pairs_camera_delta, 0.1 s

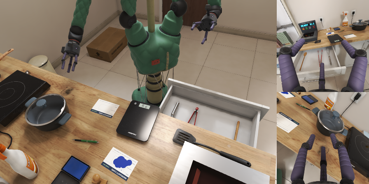R -398 -131 1008, -11 97 -23, -67 -24 -70, 49. L 340 -310 953, -50 72 -48, -86 -50 14, 102. Camera 946, -9 -66 -75

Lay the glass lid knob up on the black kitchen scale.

R: position x=-14 y=+29 z=-8 rotation rx=+5.2 ry=-10.1 rz=+5.0 grip=-6 | L: rotation rx=+0.0 ry=+0.0 rz=+0.0
